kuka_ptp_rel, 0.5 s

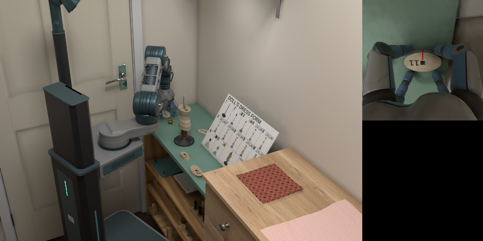R joints 22 -57 47 89 0 44 13, 574 195 22, 0 0 -100, 92 38 0, 76, tips 0 -47 157, 47 0 157, 0 48 157, -48 0 158. Torso joints 559. Base. Camera -1000 -1467 1300, 62 60 -50, 70 -71 0

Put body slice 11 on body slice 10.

PTP_REL {A1 -0.08, A2 0.09, A3 0.34, A4 -0.04, A5 0.00, A6 -0.30, A7 -0.01}
GRIP(55.7)
SET_thumb({thumb_x 0.0, thumb_y 12.2, thumb_z 0.0})
SET_index({index_x -12.8, index_y 0.0, index_z 0.2})
SET_middle({middle_x 0.0, middle_y -12.3, middle_z 0.0})
SET_ring({ring_x 12.2, ring_y 0.0, ring_z -0.7})
